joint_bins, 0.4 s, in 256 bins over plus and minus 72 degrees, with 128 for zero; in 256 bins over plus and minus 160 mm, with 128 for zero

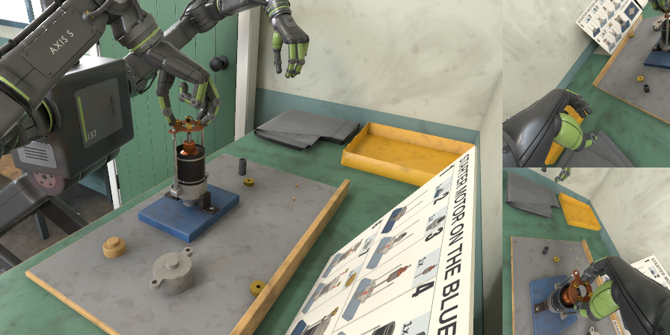R joints 107 52 -60 110 95 -94 32, 421 -175 215, 2 0 -100, 87 50 2, 39, tips 15 19 124, 24 71 125, 6 76 126, -10 42 56, -22 41 51. L joints -41 138 62 77 129 -69 -10, 529 210 239, 0 0 -100, -76 65 0, 33, tips 15 -23 125, 24 -70 125, 6 -71 125, -10 -40 66, -22 -39 59. Torso joints 256. Base. Camera 678 -728 427, -21 87 -46, 96 26 5

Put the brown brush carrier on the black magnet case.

122 132 127 135 124 133 130 63 128 128 128 128 129 128 128 127 127 128 129 128 127 129 127 128 128 128 128 128 128 128 86 128 128 128 128 128 128 128 128 128 128 128 128 128 128 128 128 128 128 128
